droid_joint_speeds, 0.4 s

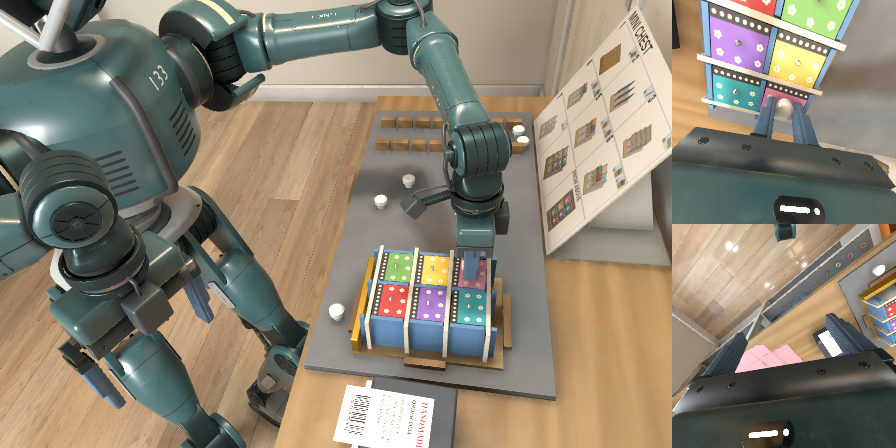R joints 111 52 -90 118 -70 99 -112, 373 -195 258, 0 0 -100, 0 100 0, 110. L joints 96 37 -104 83 -84 80 -106, 532 205 103, 0 0 -100, -48 88 0, 23. Torso joints 363. Base. Camera 749 -303 706, -50 54 -68, 79 60 -11

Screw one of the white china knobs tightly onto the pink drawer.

[0.01, 0.00, 0.00, 0.00, 0.01, 0.01, 0.00, 0.00, -0.02, 0.01, 0.03, 0.01, -0.01, 0.01, -2.14, 0.70, -0.003, 0.000, 0.000, 0.000]
